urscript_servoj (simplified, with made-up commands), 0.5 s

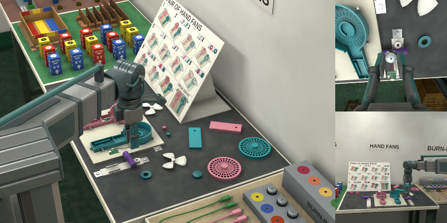R joints 55 83 62 53 0 -84 37, 375 -468 74, -1 0 -100, -100 3 1, 23. Torso joints 659. Camera -844 -40 1084, 75 -33 -58, -41 -91 -1
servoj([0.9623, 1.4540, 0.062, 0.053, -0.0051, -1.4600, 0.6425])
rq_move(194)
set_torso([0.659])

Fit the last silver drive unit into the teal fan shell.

servoj([0.8943, 1.4404, 0.109, 0.101, -0.0001, -1.4423, 0.6607])
rq_move(217)
